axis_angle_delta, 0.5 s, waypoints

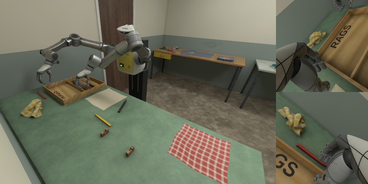R 771 -349 925, 0 0 -100, 100 6 0, 35, tips 15 26 134, 25 77 135, 6 78 135, -11 77 131. L 630 -7 940, 1 0 -100, -90 44 -1, 32, tips 15 -28 134, 25 -75 135, 6 -78 135, -11 -77 131. Base. Camera 1103 876 1410, -71 -50 -50, -59 80 3

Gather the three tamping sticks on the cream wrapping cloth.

right position: 3.0 1.1 -0.1; rotation: -0.16 -0.58 -0.80 0.8; gripper: 3.0; thumb: 0.0 0.4 0.0; index: 0.0 -0.2 0.0; middle: 0.0 -0.2 0.1; ring: 0.0 -0.2 0.0
left position: -2.0 8.0 -0.1; rotation: 0.02 0.07 -1.00 9.1; gripper: 3.2; thumb: 0.0 0.0 0.0; index: 0.0 0.0 0.0; middle: 0.1 0.1 0.0; ring: 0.0 0.1 0.0
base: 0.0 0.0 0.0
